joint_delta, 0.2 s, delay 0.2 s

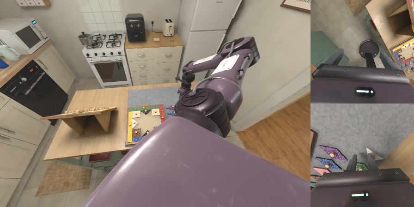R joints 54 101 -100 79 -45 14 -95, 219 -665 64, 2 1 -100, -20 -98 -1, 32. L joints 147 27 -137 90 -78 48 137, 510 222 452, 0 0 -100, 0 -100 0, 110. Torso joints 915. Base. Head -57 52. Camera 95 -66 719, 33 -51 -79, -84 -54 0

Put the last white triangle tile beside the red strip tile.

R483482467424529550552500 L500500499499500500499500 B500500500
